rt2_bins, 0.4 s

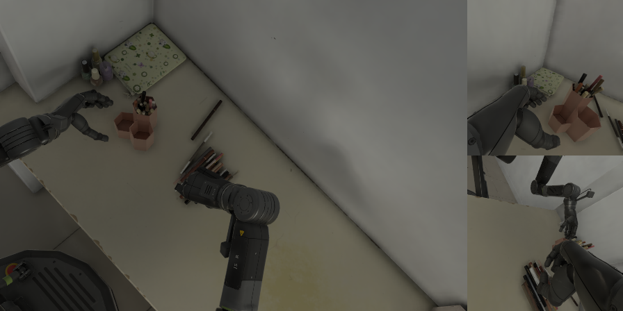R 538 -96 824, 18 19 -97, -44 89 9, 4, tips 18 33 106, 18 60 108, 6 43 74, -10 40 66, -21 40 59. L 502 185 818, 53 -53 -67, -71 -71 0, 76, tips 15 -2 125, 21 -92 126, 4 -92 125, -12 -93 122, -27 -94 107. Camera 258 -246 1956, 34 13 -93, 70 -69 16

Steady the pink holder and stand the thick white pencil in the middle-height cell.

0 129 134 119 128 160 79 245 128 128 128 128 128 128 128 128 128 128 128 128 128 128 128 128 128 128 128 128 128 55 128 128 128 128 128 128 128 128 128 128 128 128 128 128 128
